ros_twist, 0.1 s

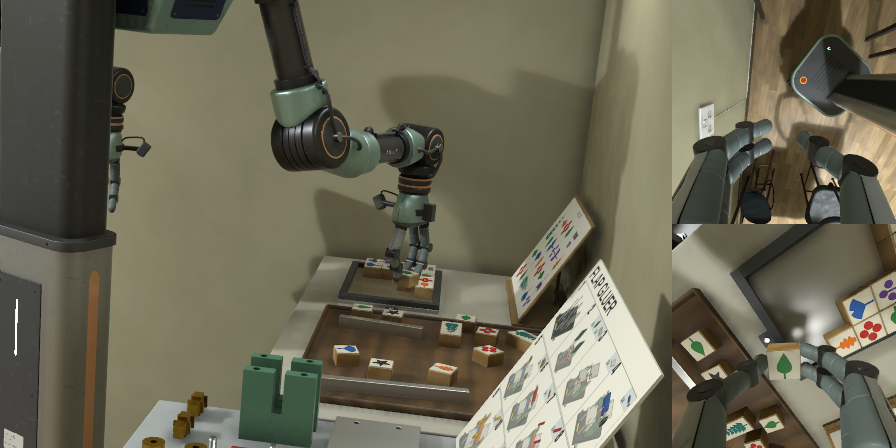R 444 -321 73, 0 0 -100, 100 -1 0, 31, tips 0 -24 145, 12 24 146, -12 24 146. L 220 229 118, 0 0 -100, -82 -58 0, 25, tips 0 22 145, 12 -21 146, -12 -21 146. Base. Camera -1197 -1247 560, 81 54 -21, 57 -82 9

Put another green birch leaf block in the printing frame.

right_twist: {linear: {x: 0.097, y: 0.076, z: -0.020}, angular: {x: 0.00, y: -0.03, z: 1.28}}
right_gripper: {position: 0.016}
right_thumb: {thumb_x: 0.000, thumb_y: 0.000, thumb_z: 0.000}
right_index: {index_x: 0.000, index_y: 0.000, index_z: 0.000}
right_middle: {middle_x: 0.000, middle_y: 0.000, middle_z: 0.000}
left_twist: {linear: {x: 0.000, y: 0.000, z: 0.000}, angular: {x: 0.00, y: 0.00, z: 0.00}}
left_gripper: {position: 0.026}
left_thumb: {thumb_x: 0.000, thumb_y: 0.000, thumb_z: 0.000}
left_index: {index_x: 0.000, index_y: 0.000, index_z: 0.000}
left_middle: {middle_x: 0.000, middle_y: 0.000, middle_z: 0.000}
cmd_vel: {linear: {x: 0.000, y: 0.000}, angular: {z: 0.00}}
